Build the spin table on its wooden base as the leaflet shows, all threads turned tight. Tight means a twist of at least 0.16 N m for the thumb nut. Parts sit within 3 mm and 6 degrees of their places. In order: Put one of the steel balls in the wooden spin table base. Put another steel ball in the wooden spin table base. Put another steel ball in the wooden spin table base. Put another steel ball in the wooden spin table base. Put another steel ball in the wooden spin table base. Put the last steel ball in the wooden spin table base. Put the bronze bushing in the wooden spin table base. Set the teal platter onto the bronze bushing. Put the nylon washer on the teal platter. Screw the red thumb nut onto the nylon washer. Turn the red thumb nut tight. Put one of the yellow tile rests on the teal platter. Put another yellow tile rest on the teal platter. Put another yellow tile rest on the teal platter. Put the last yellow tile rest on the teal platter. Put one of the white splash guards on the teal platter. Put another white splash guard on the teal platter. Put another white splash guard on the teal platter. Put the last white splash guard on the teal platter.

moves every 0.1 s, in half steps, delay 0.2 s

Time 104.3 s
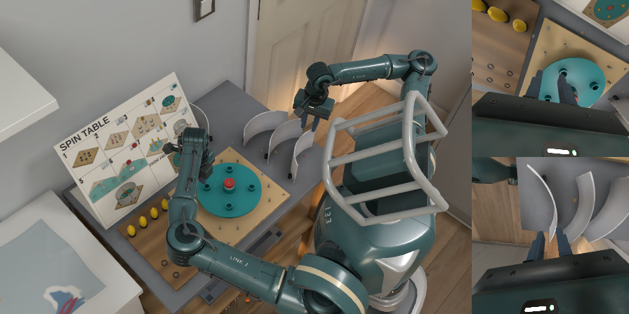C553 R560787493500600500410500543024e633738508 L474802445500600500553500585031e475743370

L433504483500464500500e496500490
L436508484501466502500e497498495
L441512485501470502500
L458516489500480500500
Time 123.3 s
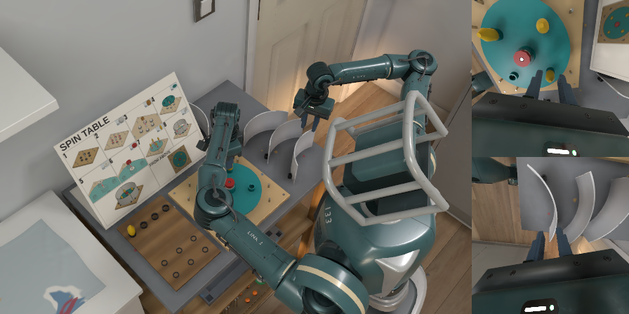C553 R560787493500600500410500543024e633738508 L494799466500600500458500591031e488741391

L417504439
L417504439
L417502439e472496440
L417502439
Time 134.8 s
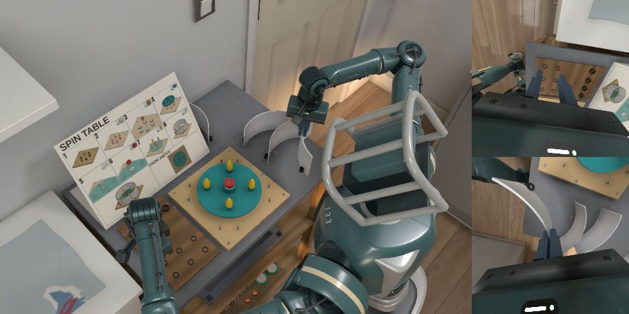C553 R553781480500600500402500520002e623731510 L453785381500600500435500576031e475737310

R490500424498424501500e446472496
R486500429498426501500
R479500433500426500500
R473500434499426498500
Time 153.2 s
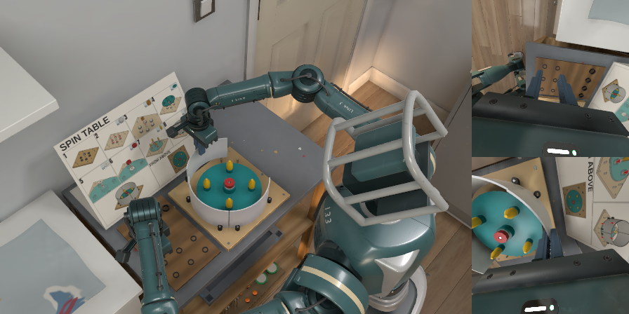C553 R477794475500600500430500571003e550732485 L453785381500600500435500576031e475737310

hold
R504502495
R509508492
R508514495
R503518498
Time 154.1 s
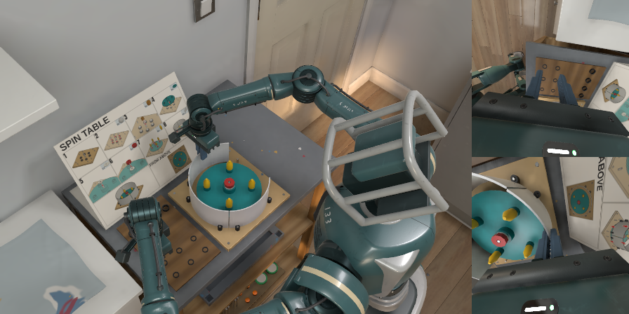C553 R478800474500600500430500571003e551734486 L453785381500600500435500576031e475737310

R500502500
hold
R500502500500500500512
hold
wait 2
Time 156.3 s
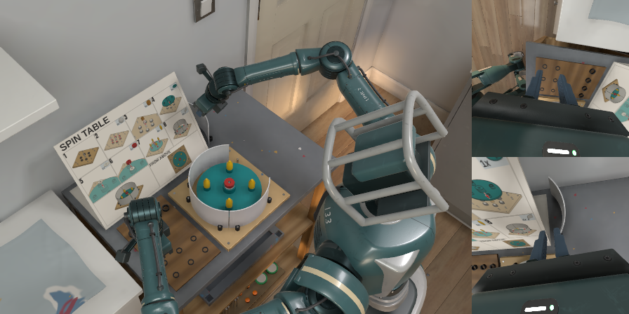C553 R477785509466588533569500572016e568722497 L453785381500600500435500576031e475737310

R502542515505518504500e485534502
R502524503501506502500
hold
R499500498
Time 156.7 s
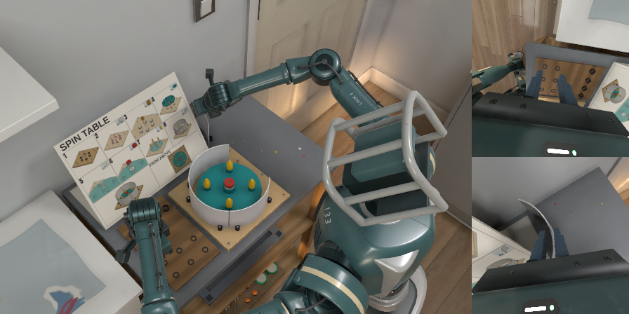C553 R478795518475582551590500544016e563727495 L453785381500600500435500576031e475737310

hold
R500504500
R500520500
R500536500
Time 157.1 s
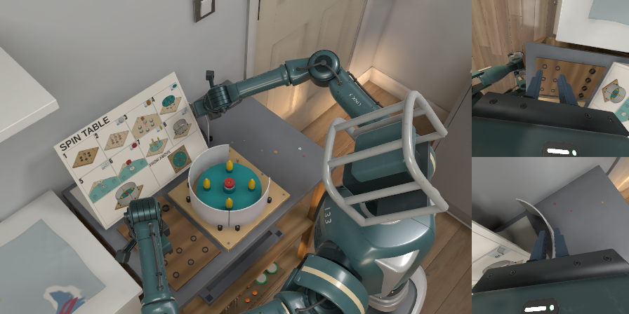C553 R478795518475582551590501543016e563728495 L453785381500600500435500576031e475737310

R500538500
R500532500
R500518500
hold
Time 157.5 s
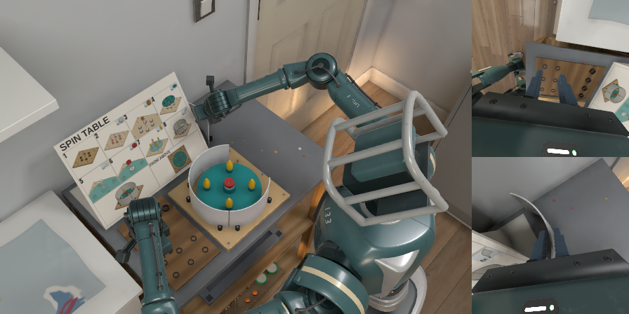C553 R478802518475582551590501543016e562731495 L453785381500600500435500576031e475737310

hold
R500500500500500500485
hold
hold
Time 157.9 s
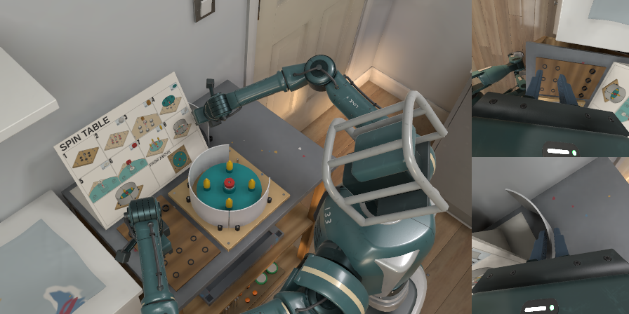C553 R478804518475582552590501544016e561732495 L453785381500600500435500576031e475737310

hold
R502496499
R503476498
R508452495
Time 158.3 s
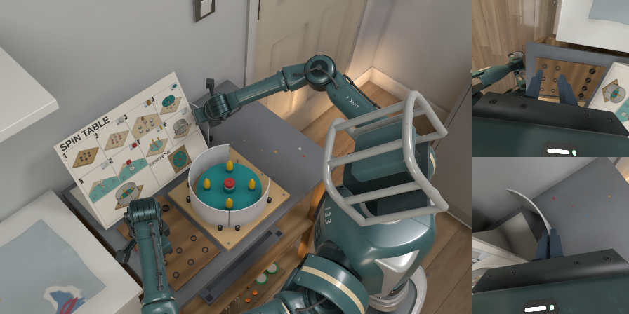C553 R478804518475582552590501544004e561732495 L453785381500600500435500576031e475737310

R529438482
R555440468
R576460455
R587484446e557460516
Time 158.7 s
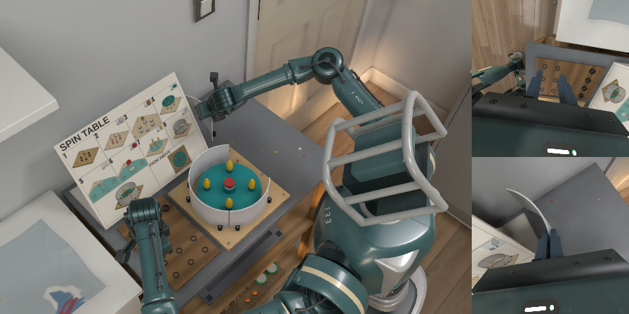C553 R482793515474582551590501544004e565727496 L452785381500600500435500576031e475737310

R588498441
R584500434
R579502427
R573502421e518480498
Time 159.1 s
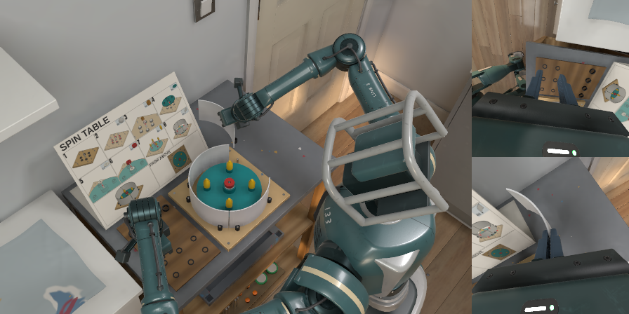C553 R500790503474582552590501544004e578718501 L453785381500600500435500576031e475737310

R568502415e500480488
R560502411e488482484
R555506411e476482480
R548510418
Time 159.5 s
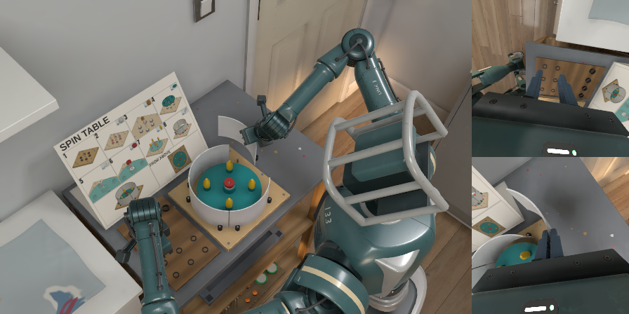C553 R516790485474582552590501544004e583714500 L453785381500600500435500576031e475737310

R534516441
R519522467
R508516486
hold
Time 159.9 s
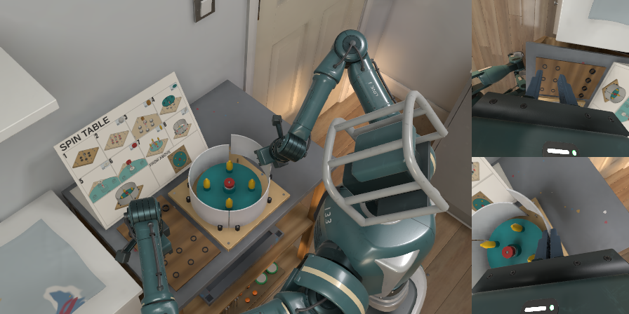C553 R525792470474582552590501544004e576711496 L453785381500600500435500576031e475737310

hold
hold
R494504494
R490508492502498499500
R493512493
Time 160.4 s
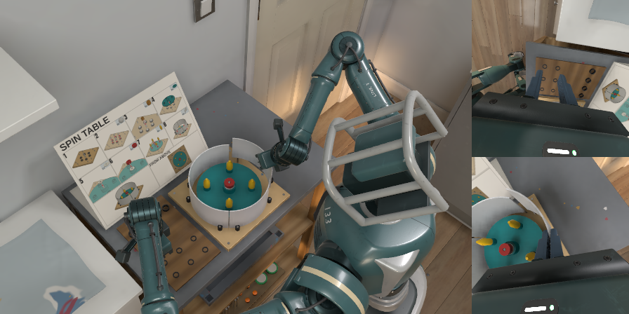C553 R525794469474582552590501544004e574712496 L453785381500600500435500576031e475737310

R498518497
R500524500
R500526500
R500516500
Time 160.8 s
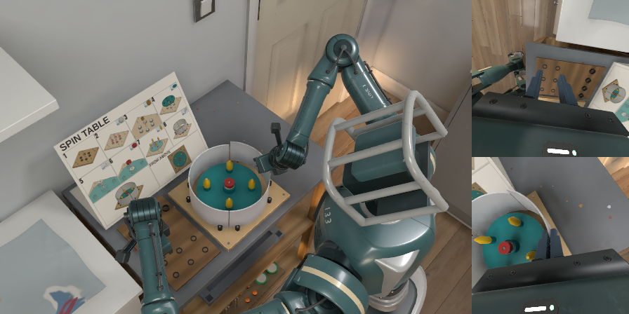C553 R524797467474582552590500544004e571714494 L453785381500600500435500576031e475737310

hold
hold
R500502500500500500513
hold
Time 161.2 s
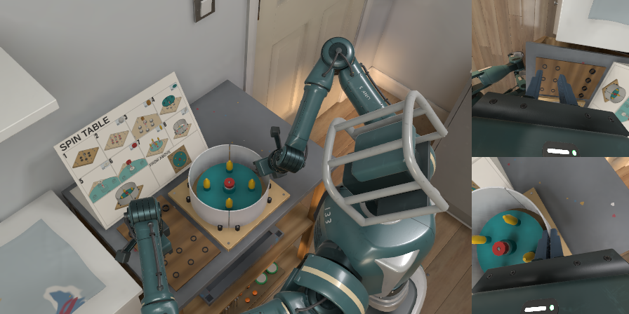C553 R524800467474582552590500544004e569716495 L453785381500600500435500576031e475737310

hold
hold
R500486500
R500464500
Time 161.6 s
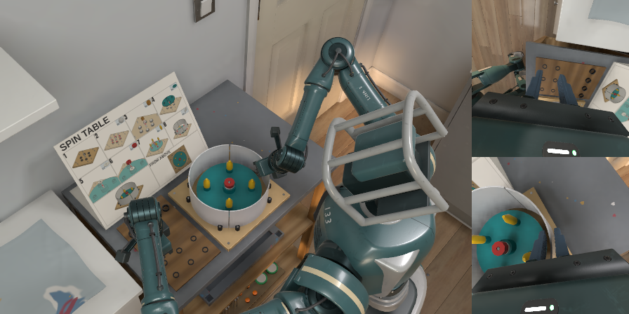C553 R524801467474582552590500544017e569716495 L453785381500600500435500576031e475737310

R510446508496500498500e546466509
R530438521490500495500e583466524
R553446535482500490514
R573468549475500487500
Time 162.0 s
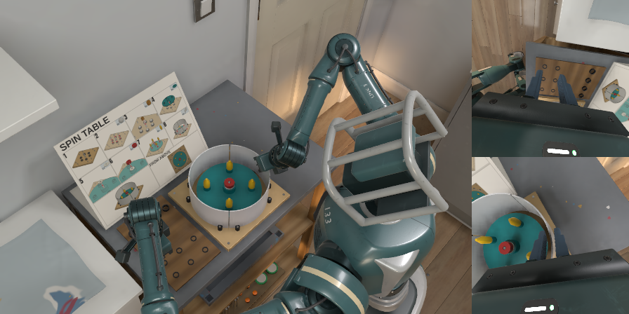C553 R525793468475582551590500544017e574712495 L452785381500600500435500576031e475737310

R582484555472500485500
R585490558470502486500
R585492558470502486500
R585492558472500485500
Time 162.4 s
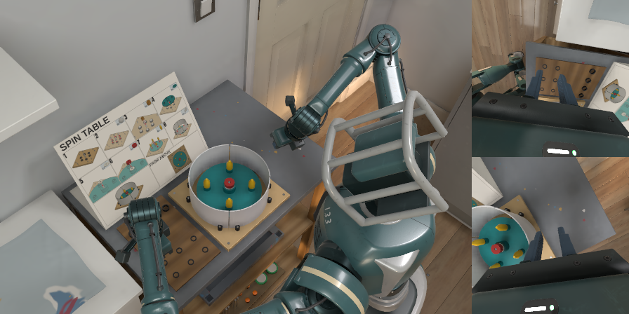C553 R539785478482592535589500545031e604715506 L453785381500600500435500576031e475737310

R584492556472500485500
R579494552473500484500
R567498543477500486500
R549502533485500491500
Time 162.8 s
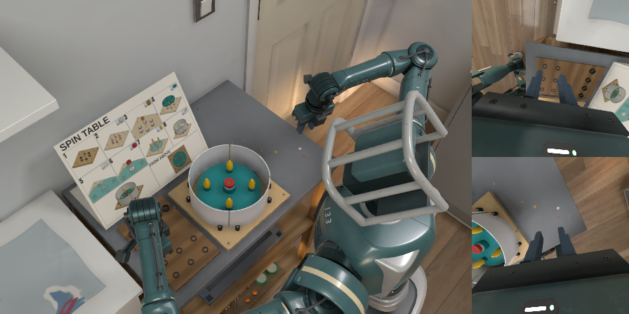C553 R558783490492599513589502545031e634733508 L453785381500600500435500576031e475737310

R527504521493500493500
R510502508
hold
R500500500
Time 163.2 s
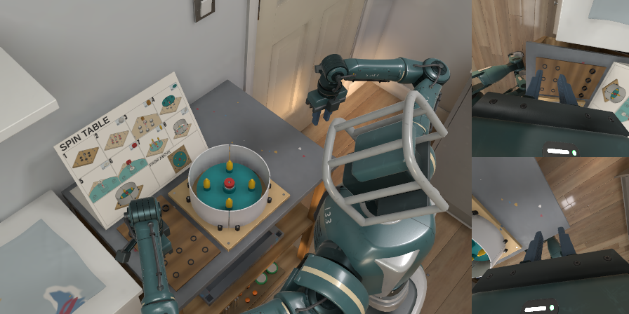C553 R570783497499600499589501545031e643743505 L453785381500600500435500576031e475737310

hold
hold
hold
hold
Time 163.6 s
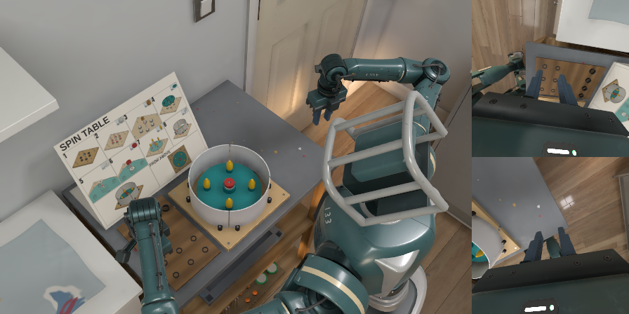C553 R570783497500600500589500545031e643743505 L453785381500600500435500576031e475737310

hold
hold
hold
hold
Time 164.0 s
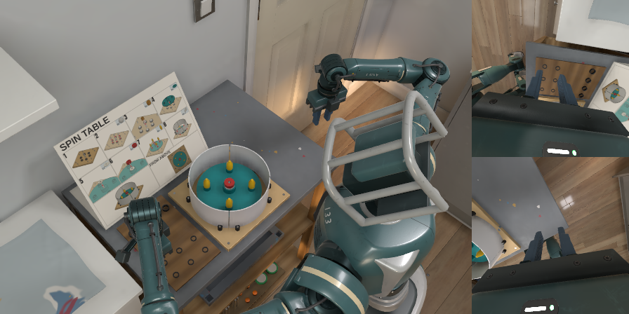C553 R570783498500600500589500545031e643742505 L453785381500600500435500576031e475737310

hold
hold
hold
hold
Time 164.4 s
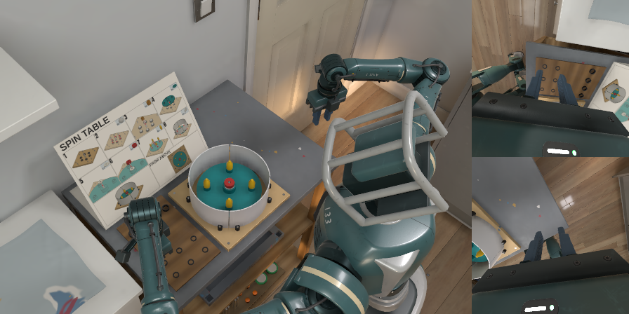C553 R570783498500600500589500545031e643742505 L453785381500600500435500576031e475737310

done
